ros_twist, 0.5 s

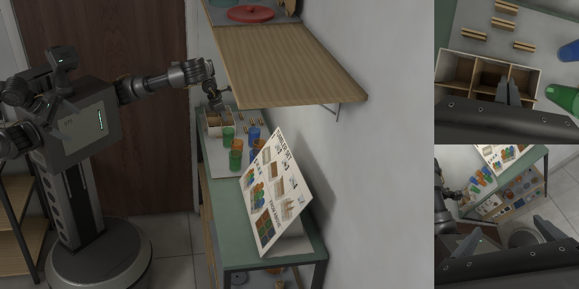R 290 -134 1203, 36 58 -73, 55 -77 -34, 110. L 356 634 893, 26 27 -93, 73 -69 0, 2. Base. Camera 1446 -754 1964, -52 63 -57, 77 64 0

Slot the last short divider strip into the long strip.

right_twist: {linear: {x: 0.000, y: 0.000, z: 0.000}, angular: {x: 0.00, y: 0.00, z: 0.00}}
right_gripper: {position: 0.110}
left_twist: {linear: {x: 0.000, y: 0.001, z: -0.024}, angular: {x: 0.00, y: 0.00, z: 0.00}}
left_gripper: {position: 0.000}
cmd_vel: {linear: {x: 0.000, y: 0.000}, angular: {z: 0.000}}
